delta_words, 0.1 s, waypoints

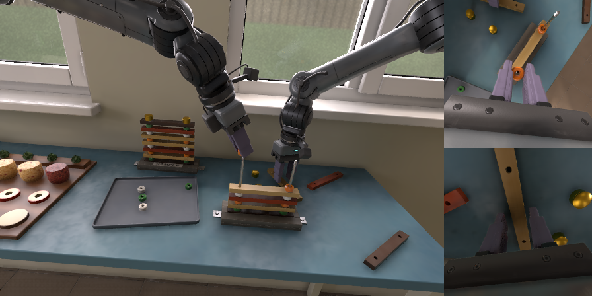R 225 400 621, 0 100 0, -94 0 -33, 36. L 62 227 463, 46 87 17, 39 -2 -92, 20. Base. Camera 429, 3 45 89, 100 -6 0

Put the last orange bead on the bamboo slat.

R up 1 near 1 tipaway 0 L right 2 down 3 near 1 ccw 1 close 20 B500500500
